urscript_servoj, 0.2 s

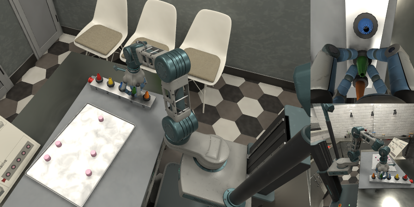R joints 4 35 14 110 0 56 99, 502 -234 75, 0 0 -100, -74 -67 0, 34, tips 0 -26 157, 27 0 157, 0 27 157, -26 0 157. Torso joints 583. Base. Camera 228 496 993, 13 -59 -79, -96 -28 5
servoj([0.0681, 0.6148, 0.2381, 1.9228, -0.0048, 0.9814, 1.7262])
rq_move(201)
set_thumb([0.000, -0.026, 0.157])
set_index([0.027, 0.000, 0.157])
set_middle([0.000, 0.027, 0.157])
set_ring([-0.026, 0.000, 0.157])
set_torso([0.583])
set_base([0.000, 0.000, 0.0000])

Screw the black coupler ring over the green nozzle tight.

servoj([0.0706, 0.6112, 0.2380, 1.9235, -0.0047, 0.9810, 1.7098])
rq_move(225)
set_thumb([0.000, -0.025, 0.157])
set_index([0.026, 0.000, 0.157])
set_middle([0.000, 0.026, 0.157])
set_ring([-0.025, 0.000, 0.157])
set_base([0.000, 0.000, 0.0003])
